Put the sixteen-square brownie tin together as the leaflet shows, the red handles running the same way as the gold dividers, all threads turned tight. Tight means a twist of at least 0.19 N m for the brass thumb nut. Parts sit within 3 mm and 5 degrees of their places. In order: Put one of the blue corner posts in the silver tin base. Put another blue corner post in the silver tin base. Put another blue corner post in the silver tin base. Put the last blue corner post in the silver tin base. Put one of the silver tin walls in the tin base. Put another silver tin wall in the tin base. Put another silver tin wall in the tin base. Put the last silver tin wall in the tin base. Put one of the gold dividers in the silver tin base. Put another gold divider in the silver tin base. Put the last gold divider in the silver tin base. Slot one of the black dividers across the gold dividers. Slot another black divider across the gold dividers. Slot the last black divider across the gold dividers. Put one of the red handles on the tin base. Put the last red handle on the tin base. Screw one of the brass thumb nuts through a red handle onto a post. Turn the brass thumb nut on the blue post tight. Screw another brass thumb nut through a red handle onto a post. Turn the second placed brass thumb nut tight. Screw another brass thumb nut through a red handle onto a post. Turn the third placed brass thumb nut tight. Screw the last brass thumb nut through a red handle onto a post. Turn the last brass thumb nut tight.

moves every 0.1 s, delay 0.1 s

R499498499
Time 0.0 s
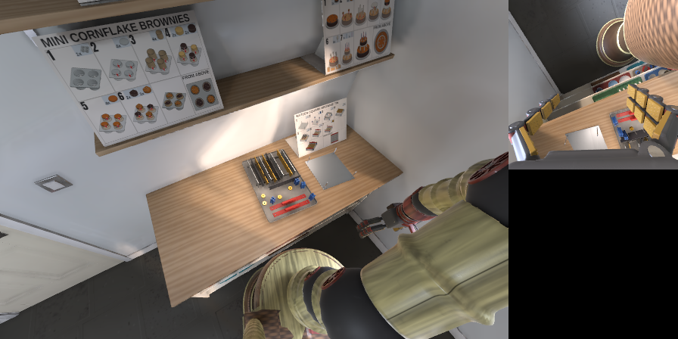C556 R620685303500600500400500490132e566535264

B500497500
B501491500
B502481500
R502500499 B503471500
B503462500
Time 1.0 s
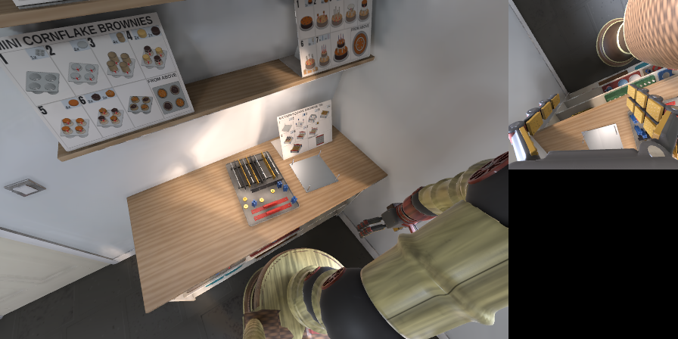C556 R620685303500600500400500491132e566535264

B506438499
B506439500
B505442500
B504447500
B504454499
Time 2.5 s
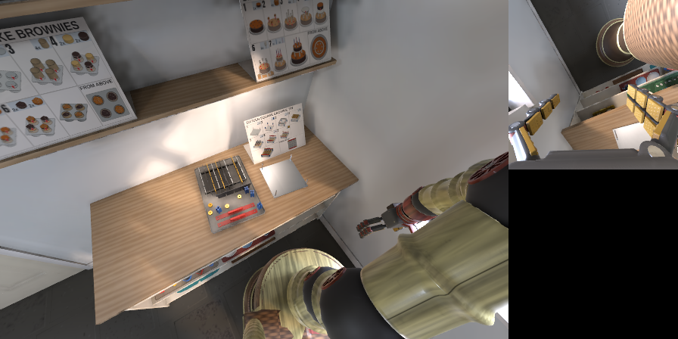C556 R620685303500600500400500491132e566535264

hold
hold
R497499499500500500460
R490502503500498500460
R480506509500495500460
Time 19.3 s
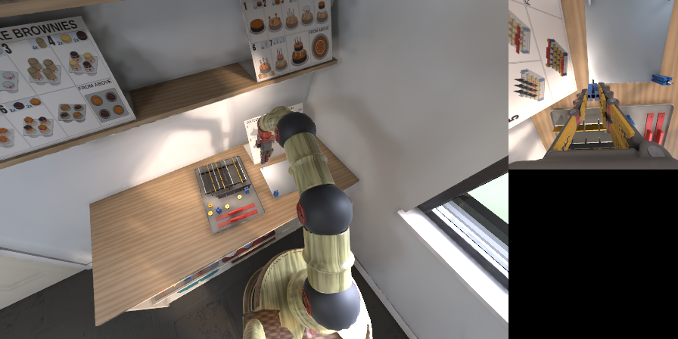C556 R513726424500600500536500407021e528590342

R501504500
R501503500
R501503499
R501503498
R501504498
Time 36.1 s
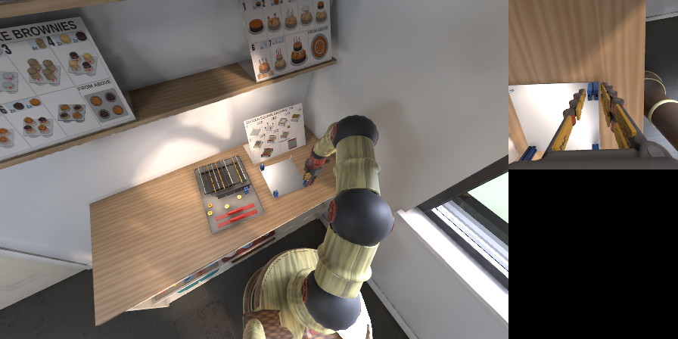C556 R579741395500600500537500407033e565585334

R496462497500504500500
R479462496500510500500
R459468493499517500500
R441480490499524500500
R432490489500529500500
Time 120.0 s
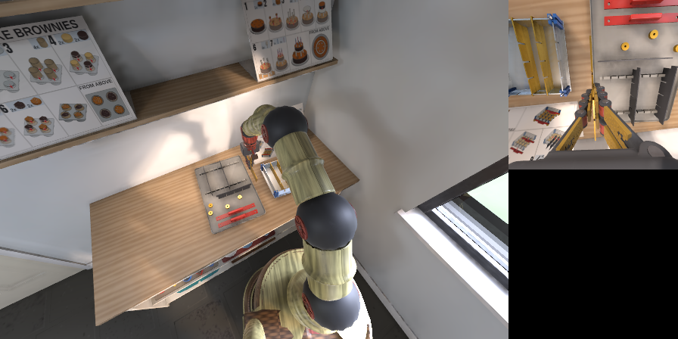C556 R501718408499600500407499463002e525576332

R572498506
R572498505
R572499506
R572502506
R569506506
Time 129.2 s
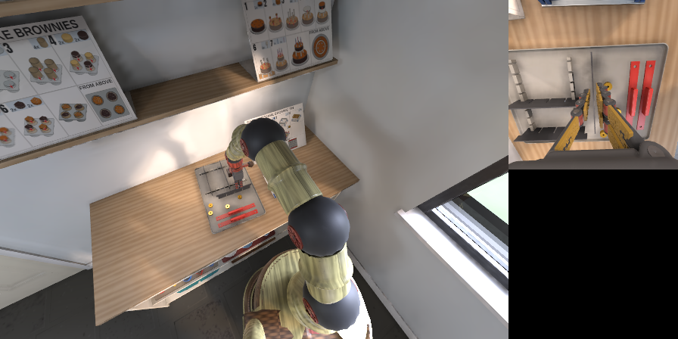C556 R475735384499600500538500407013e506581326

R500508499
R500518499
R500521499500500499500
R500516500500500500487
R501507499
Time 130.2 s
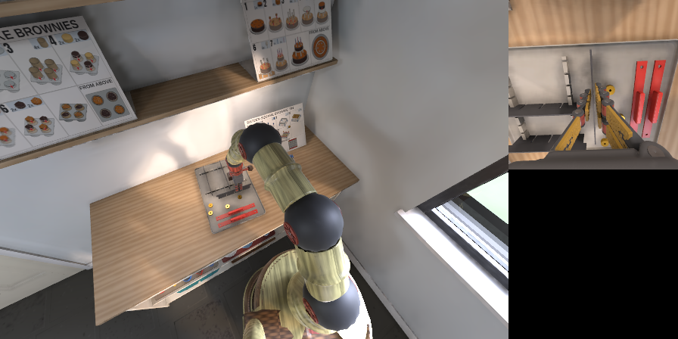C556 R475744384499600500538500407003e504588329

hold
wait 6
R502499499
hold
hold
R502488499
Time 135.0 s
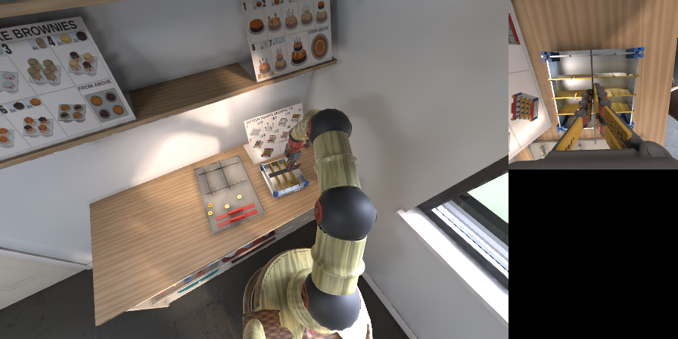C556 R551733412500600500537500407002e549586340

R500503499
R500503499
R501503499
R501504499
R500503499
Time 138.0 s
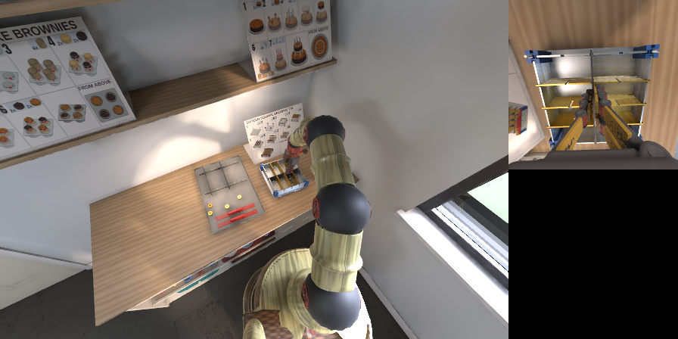C556 R552743412500600500537500407003e549594343

R500499499
hold
hold
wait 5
R500498498
hold
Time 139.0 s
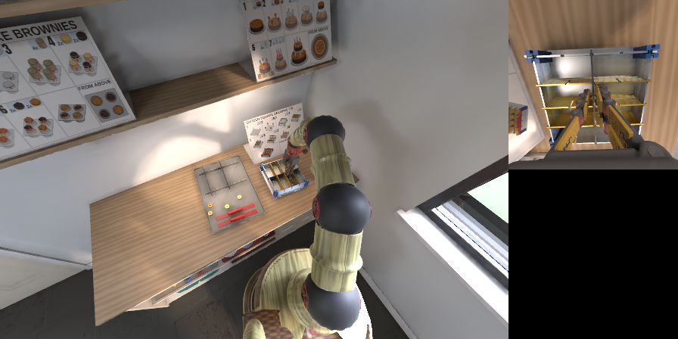C556 R551744412500600500537500407013e549594343

hold
hold
R501488499
R500477499500501500500
R499464499500503500500
R494461496500506500500
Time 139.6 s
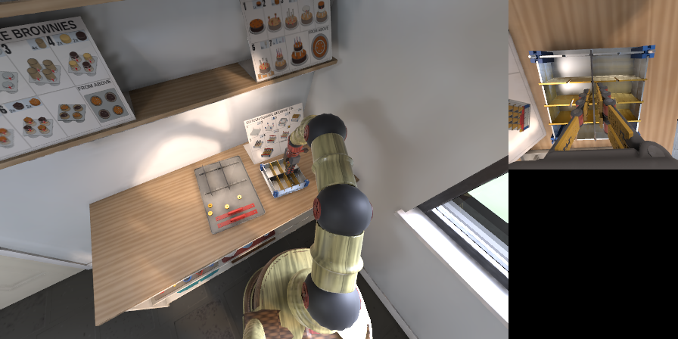C556 R551738412500600500536500407013e549588340

R473464497500512500500
R449475495499519500500
R432487494499526500500
R427494493500530500500
R427498493500533500500
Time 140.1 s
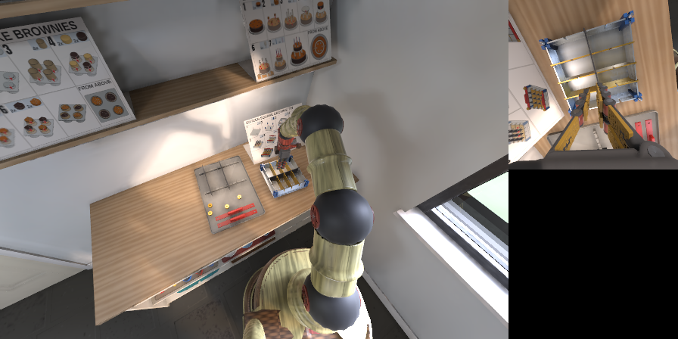C556 R530725411500600500504500400013e535580336

R429498493500535501500
R429499493500536501500
R429498493500536501500
R429498493500535501500
R429499493500534501500
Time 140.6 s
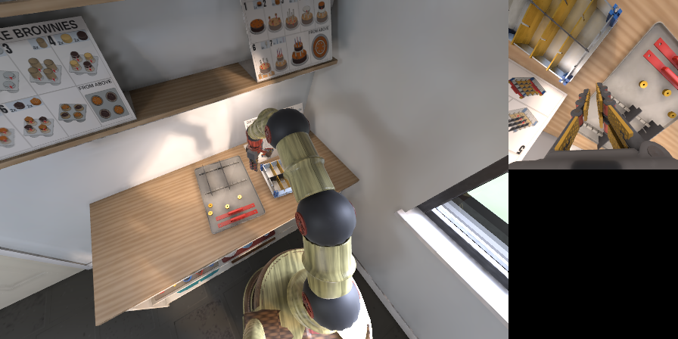C556 R493725408501600500444501417013e515583334

R429501493500532501500
R431505494500529501500
R442512495500524501500
R456519496500518501500
R477520497500511501500
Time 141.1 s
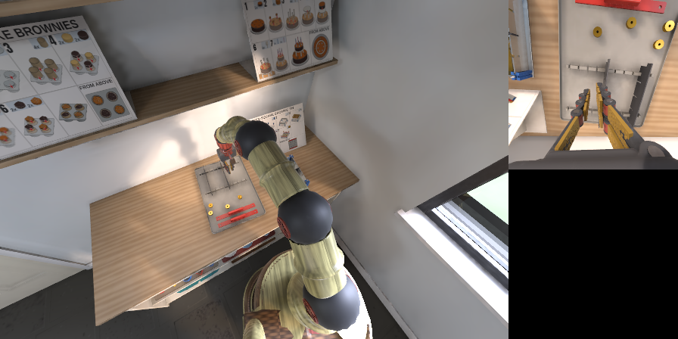C556 R459728405501600500411501455013e498593333

R493516499501506501500
R501507499
R502501499
hold
hold
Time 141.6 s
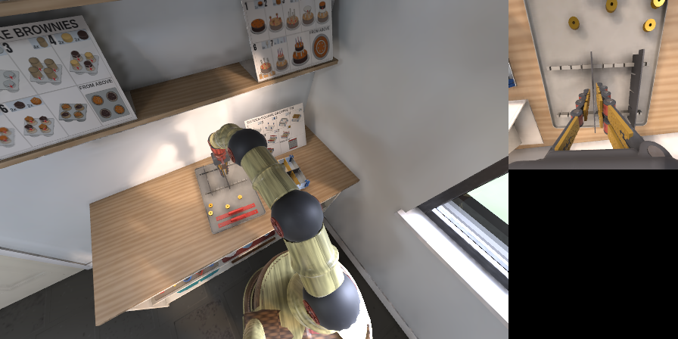C556 R454734405501600500407501462013e496597334

R501499499
hold
R502498499
R503498499
hold
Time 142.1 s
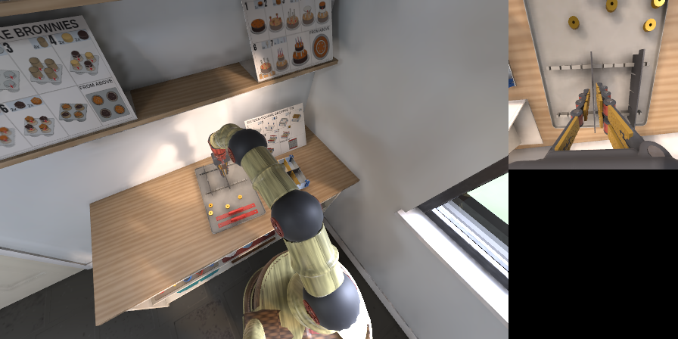C556 R455735405501600500407501462013e496597334

hold
hold
R501508499
R501518499
R502521499
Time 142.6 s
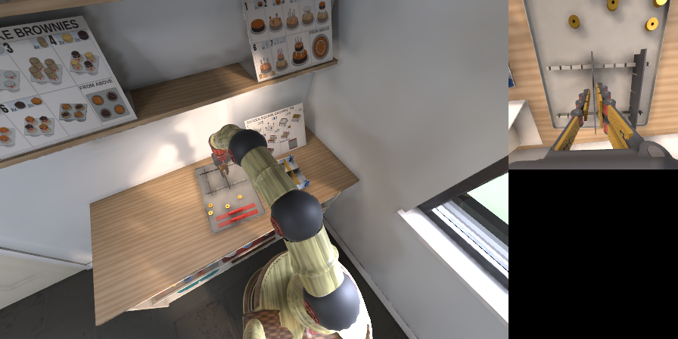C556 R455739405501600500407501462013e495600335

R501515500500500501487
R501507499
hold
hold
hold
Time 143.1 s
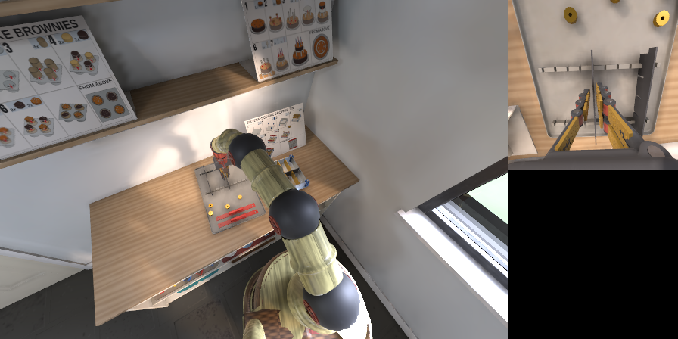C556 R455743405500600500407500462010e495603336

hold
hold
hold
hold
hold
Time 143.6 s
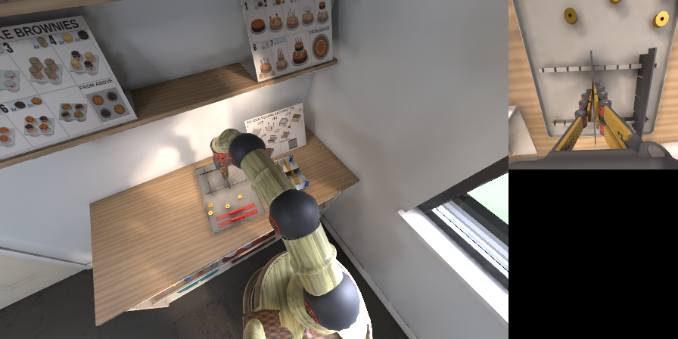C556 R455743405500600500407500462002e495603336

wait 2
R502488499
R502476499
R501464500
R502459498500501500500
R506454499500506500500
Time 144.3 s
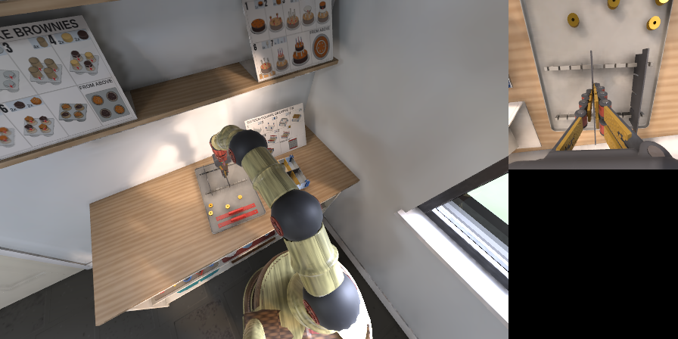C556 R455734404500600500407500462002e497594333

R514453499500512500500
R537464500500521500500
R560478501499528500500
R574491501499533500500
R575495502500536499500
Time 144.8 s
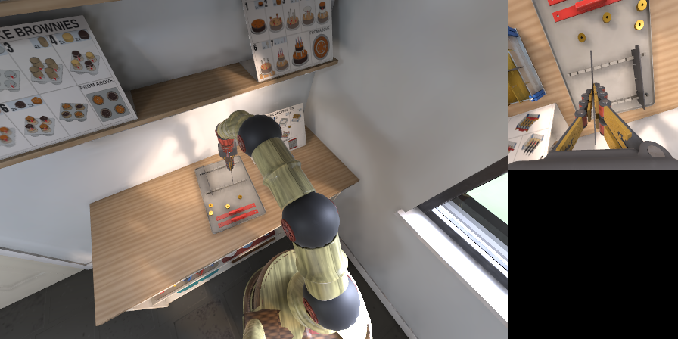C556 R473717405499600500400499495002e511579331

R574498501500539499500
R573498502500540499500
R573498505499540499500
R573499510500540499500
R570499521500537499500
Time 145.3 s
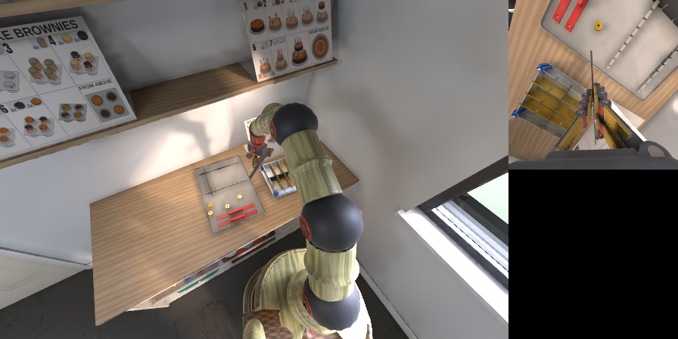C556 R510717407499600500421500561002e529575332

R564502528500533499500
R549514527500527499500
R532527520501520499500
R515527510501513499500
R504518503501507499500
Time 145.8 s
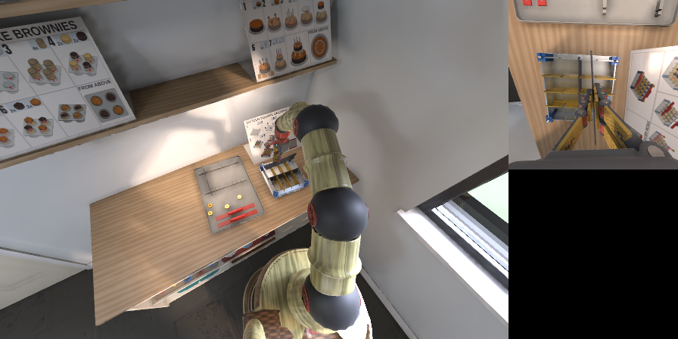C556 R535725419500600499460501592002e540585340

R499508499
hold
hold
hold
hold
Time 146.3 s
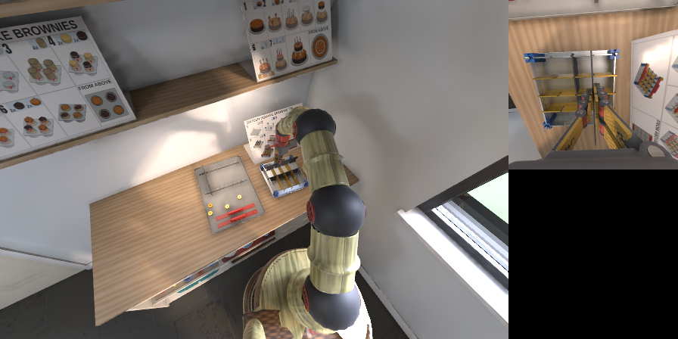C556 R536728419500600499464501593002e540587341

hold
hold
R500498499
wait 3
R500499499
R499501500
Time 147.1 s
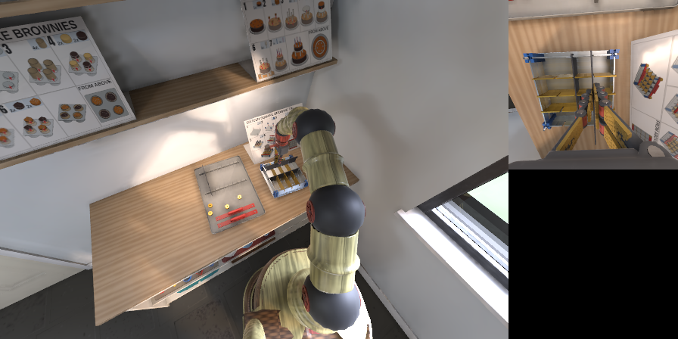C556 R535729419500600499464501593002e540587341

R499503500
R500504499501500500500
R501504499
R501503499
R501503499
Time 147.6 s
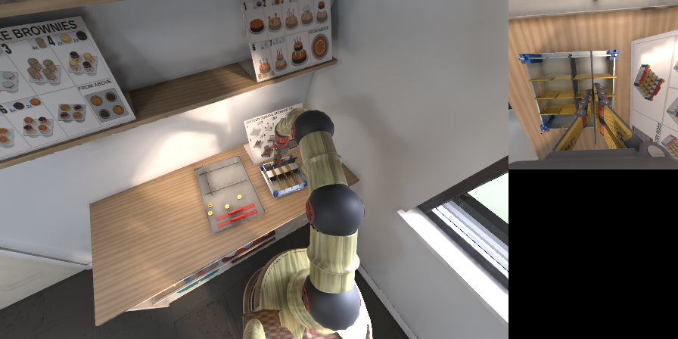C556 R535731419500600500464500593002e540589342

R501503499
R501503499
R501503499
R501504498
R501504498
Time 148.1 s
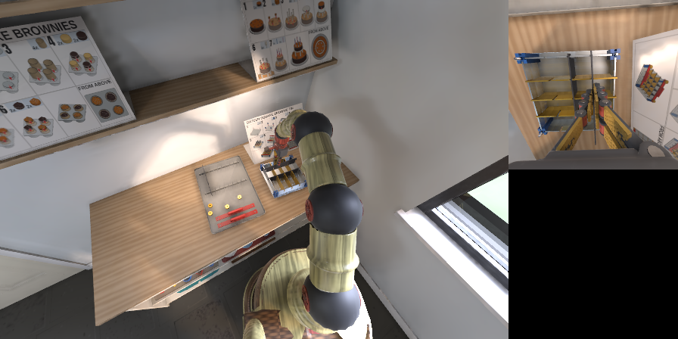C556 R535734420500600500464500593002e540591343

R501504499
R501504499
R500504499
R500503499
R501503499
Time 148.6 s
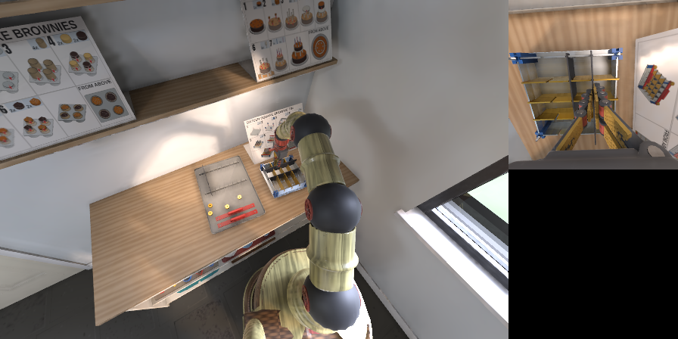C556 R535737419500600500464500593002e540593344

R501503499
R501503499
R500503499
R501504499
R501504499
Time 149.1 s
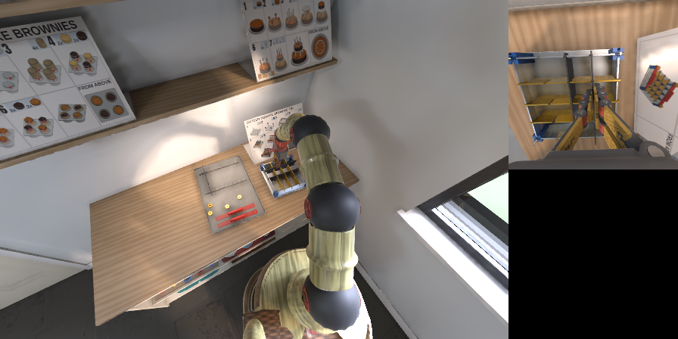C556 R535740419500600500464500593002e540595345

R501504499
R501503499
R500503499
R500503499
R501503499
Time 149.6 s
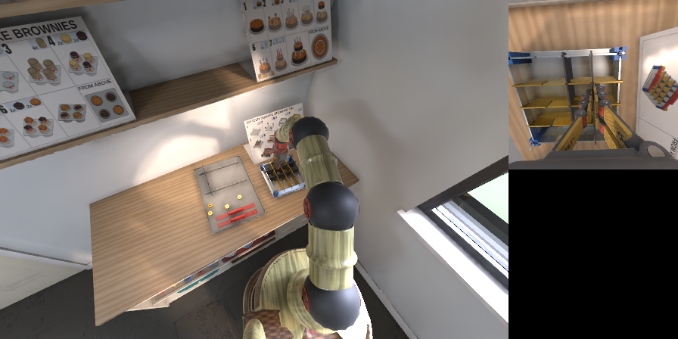C556 R535743419500600500464500593002e539597345

hold
R501498499
hold
hold
hold
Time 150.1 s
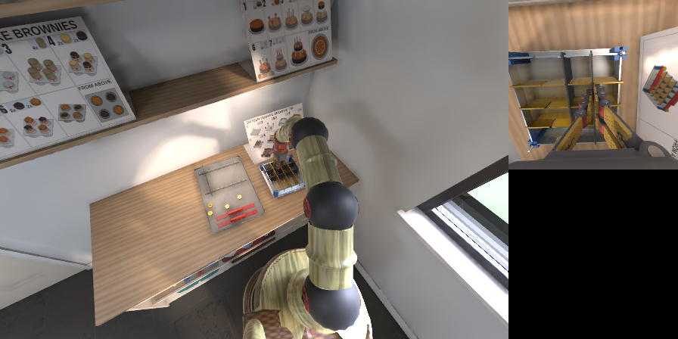C556 R535743420500600500464500593002e540598345

hold
hold
R500498498500500500510
R501498498500500500507
R501498499
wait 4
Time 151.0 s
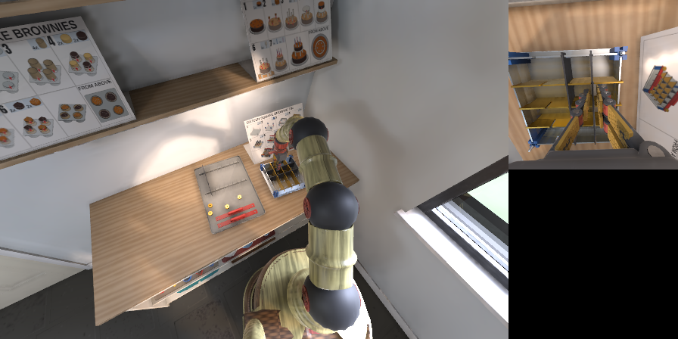C556 R535743420500600500464500593013e540597345

hold
hold
hold
R501498498
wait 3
R501488499
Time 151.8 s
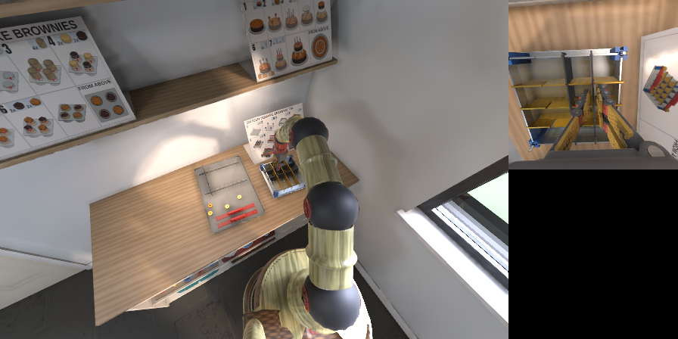C556 R535743419500600500464500593013e540597345

R500477499
R499464499500497500500
R494460496500494500500
R474465492500488500500
R451475487500482500500
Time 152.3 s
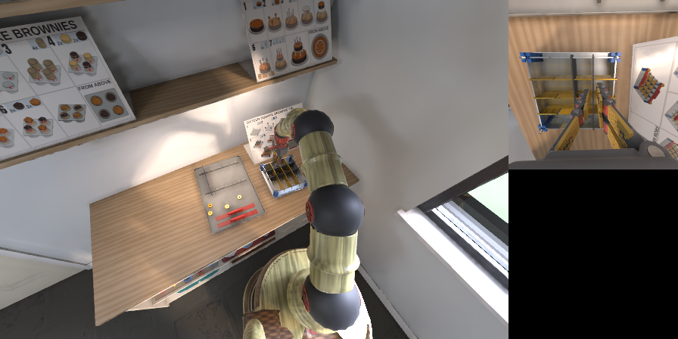C556 R530728418500600501455499589013e537586340

R436487484499478500500
R432494484499475500500
R432499482499471500500
R433499482500469501500
R433498482500469501500
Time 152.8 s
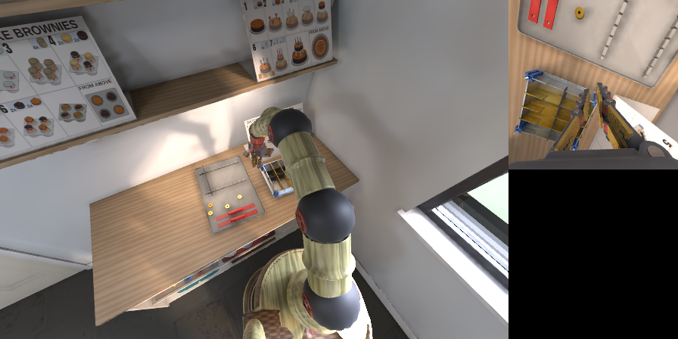C556 R497725410501600500419500559013e519583335

R433498482500468501500
R433498482500467501500
R433498483500468501500
R433498484500469501500
R434499482499471500500
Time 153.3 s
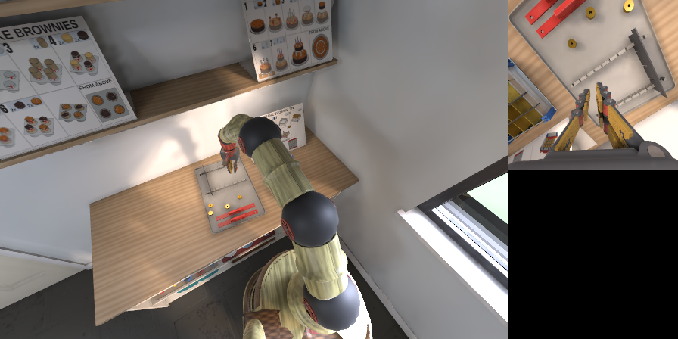C556 R461725402501600500400501505013e500586330

R434500483500473501500
R436504483500476501500
R447513486500481501500
R460519489500486501500
R480520494500491501500
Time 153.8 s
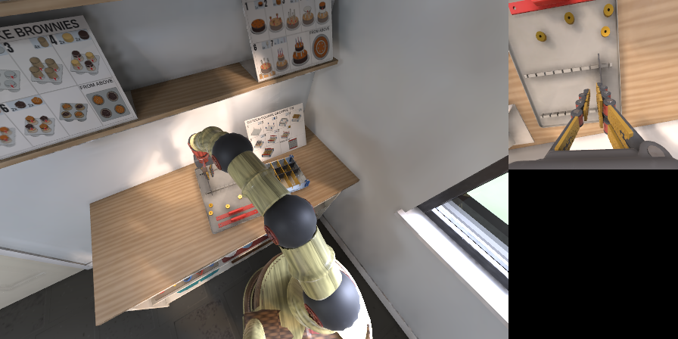C556 R432730395501600500406501466013e484597327

R494515498500495502500
R503507500
hold
hold
hold
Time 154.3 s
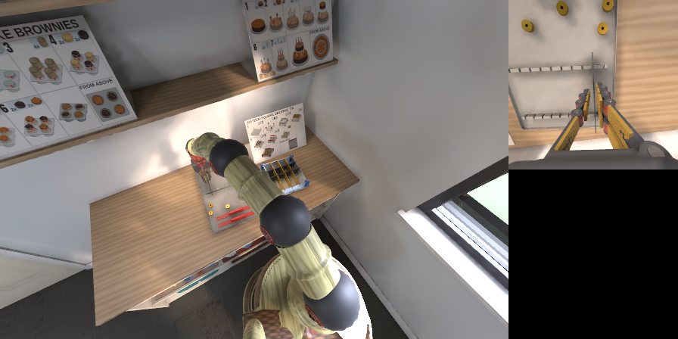C556 R430734394500600500407500462013e483601327

R500509499
R499519500
R500522499
R501516500501500500487
R502507499
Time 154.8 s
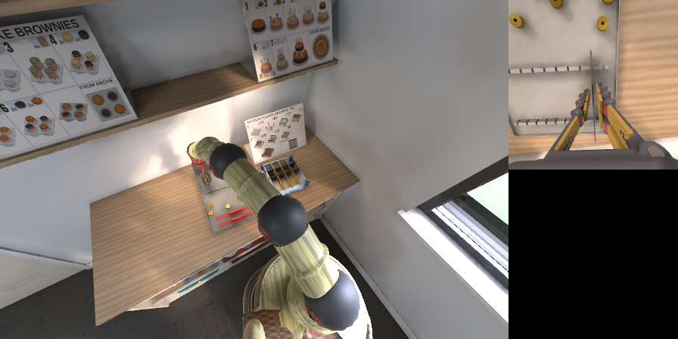C556 R429743394500600500407500462013e482607329

hold
hold
hold
hold
hold
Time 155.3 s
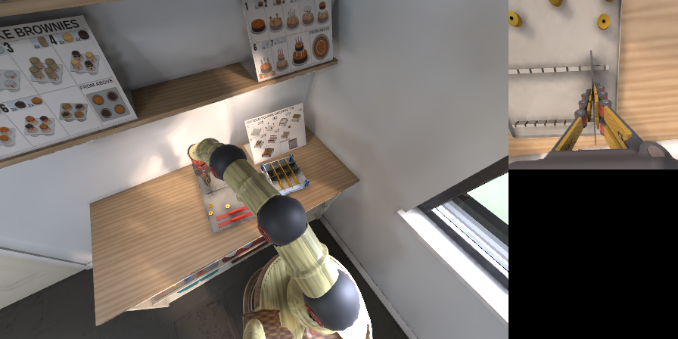C556 R429743394500600500407500462002e482608329

hold
hold
hold
R501489499
R501478499
R501467499
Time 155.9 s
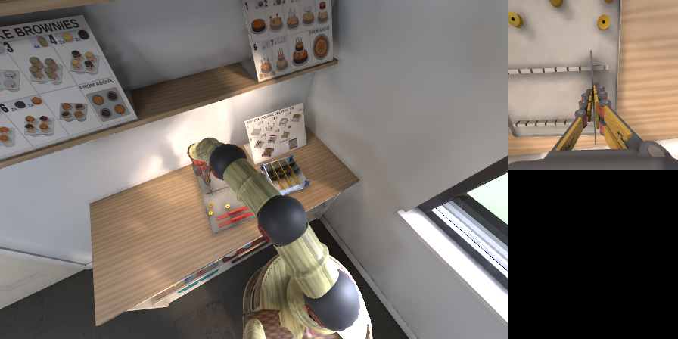C556 R429740394500600501407500462002e482605328

R501462498
R502458498500503500500
R505457499499506500500
R525463500499511500500
R547471501499515499500
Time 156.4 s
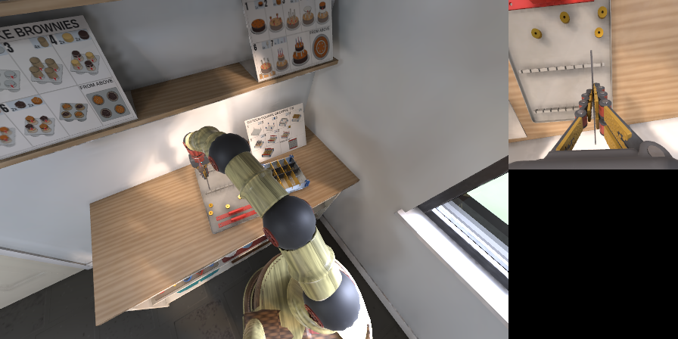C556 R433721394500600501405500470002e487590325

R563483500500519500500
R568491500500522500500
R570497499499525499500
R569498501499526499500
R568499500500527499500
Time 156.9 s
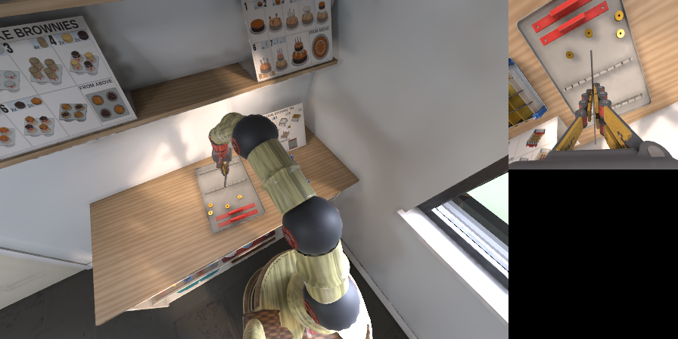C556 R466717395499600500401499511002e504576325

R568498500500529499500
R569498500500529499500
R569498500500529499500
R569498500500529499500
R569498501500528499500
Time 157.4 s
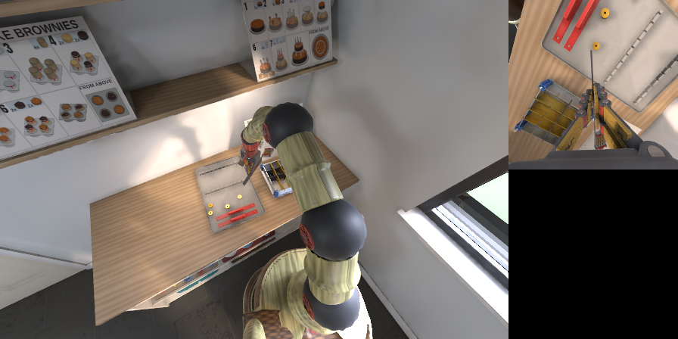C556 R501717395499600500419500559002e522569326

R569499501500527499500
R569500500500525499500
R568502500500523499500
R565507500500520499500
R551517501500516499500
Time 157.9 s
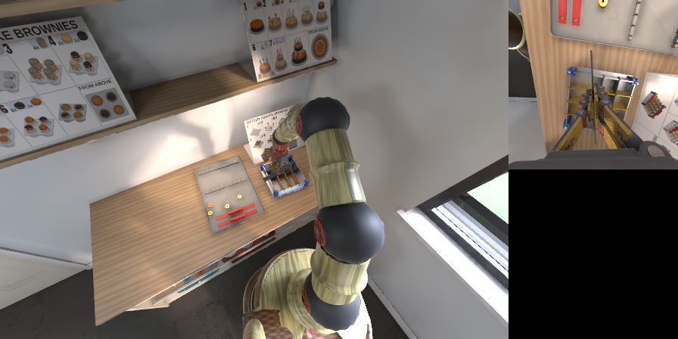C556 R535718396499600500452500588002e540568327

R534525500500512498500
R516524499500507498500
R504516500501504499500
R499507500
hold
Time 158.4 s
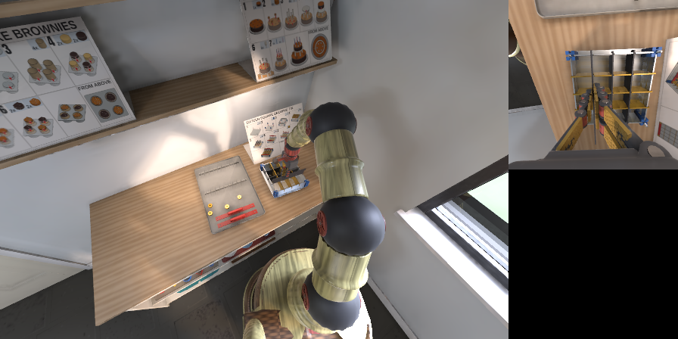C556 R544729396500600500464501593002e545575331

hold
hold
hold
R500500500
R500502499
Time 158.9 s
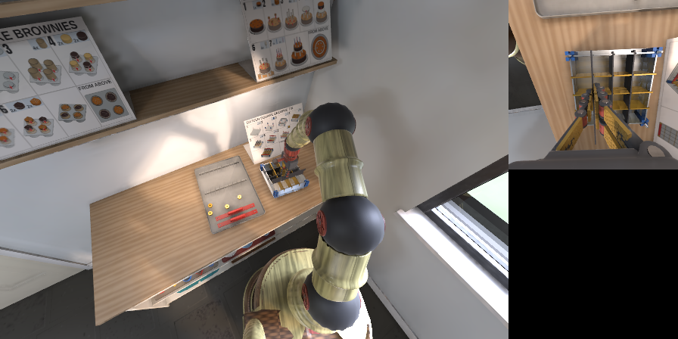C556 R544729396500600500464500593002e545575332

R500504499
R501504499
R501503499
R501503499
R500503499
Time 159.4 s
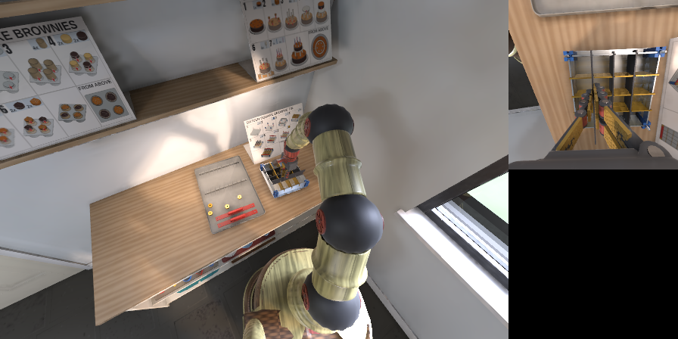C556 R544732396500600500464500593002e545577333

R500504499
R500504499
R501504499
R501504499
R501504499
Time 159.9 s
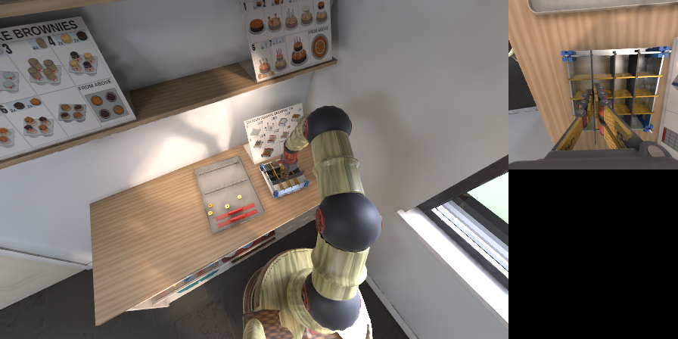C556 R544735396500600500464500593002e545579334

R500503498
R500503499
R501503499
R501504499
R501504499
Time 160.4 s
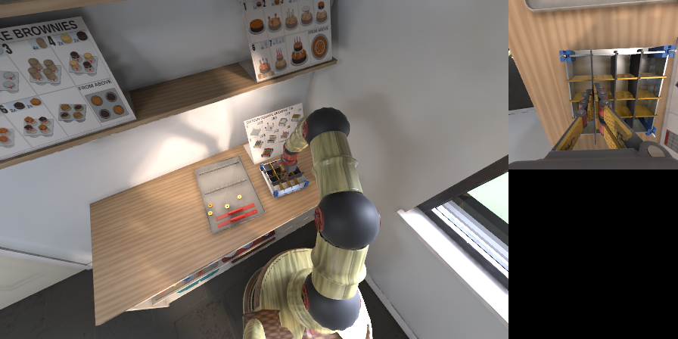C556 R544737396500600500464500593002e545581335

R500504498
R500504499
R500504499
R501503499
R501503499
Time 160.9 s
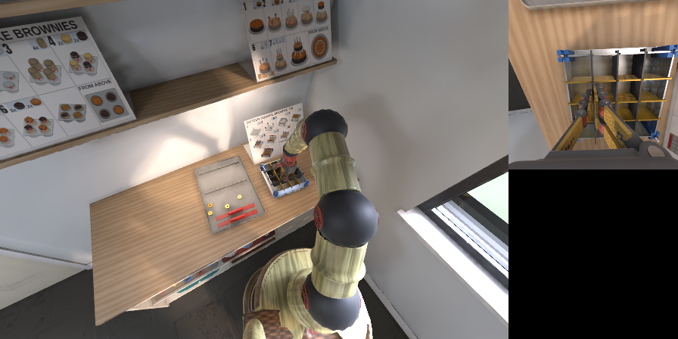C556 R544740396501600500464500593002e545584336

R501503499
R500504499
R500504499
R501503499
R501501499
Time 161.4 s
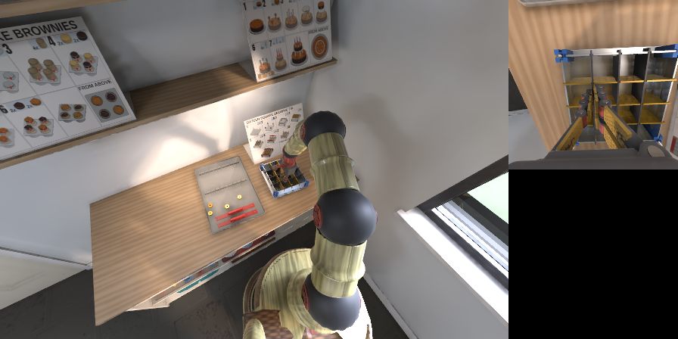C556 R544743396501600500464500593002e545586337

hold
hold
R500499499500500500510
R500499499500500500507
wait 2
R501499499
